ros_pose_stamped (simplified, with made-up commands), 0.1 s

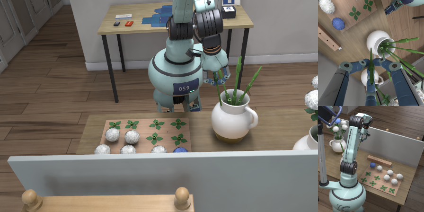R 443 -25 380, -14 25 -96, -20 94 27, 7, tips 0 -11 146, 11 7 146, -8 5 145. Base. Camera 1179 -424 930, -76 18 -63, 28 96 -6
pose: {position: {x: 0.4427, y: -0.0252, z: 0.3795}, orientation: {x: 0.110, y: -0.983, z: -0.133, w: 0.057}}
gripper: {position: 0.0066}
thumb: {thumb_x: 0.0000, thumb_y: -0.0114, thumb_z: 0.1455}
index: {index_x: 0.0112, index_y: 0.0066, index_z: 0.1459}
middle: {middle_x: -0.0084, middle_y: 0.0046, middle_z: 0.1446}
base: {forward: 0.0000, left: 0.0000, turn_left: 0.000}

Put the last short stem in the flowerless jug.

pose: {position: {x: 0.4321, y: 0.0155, z: 0.3917}, orientation: {x: 0.109, y: -0.980, z: -0.154, w: 0.065}}
gripper: {position: 0.0180}
thumb: {thumb_x: 0.0010, thumb_y: 0.0121, thumb_z: 0.1308}
index: {index_x: -0.0167, index_y: -0.0134, index_z: 0.1211}
middle: {middle_x: 0.0154, middle_y: -0.0084, middle_z: 0.1258}
